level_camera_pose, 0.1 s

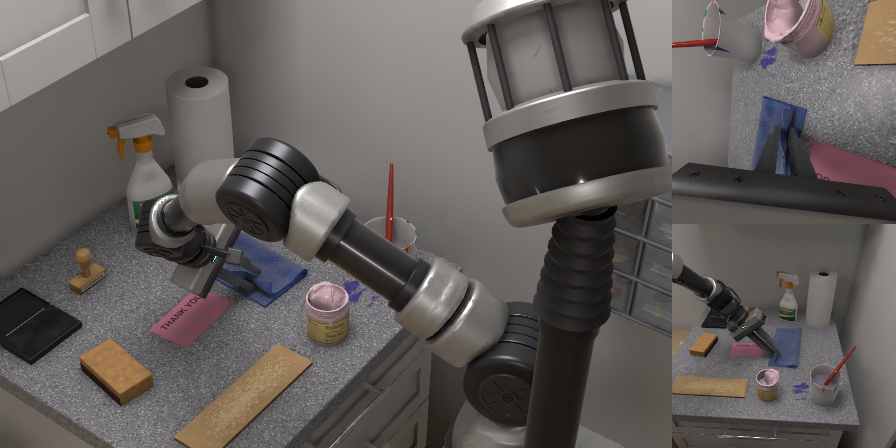R -156 1208 1414, 38 77 51, -46 64 -62, 17. Camera 2149, -1 61 79, 100 1 0
R461802603538577551454564438017

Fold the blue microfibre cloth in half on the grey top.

R461802603538577551454564438020
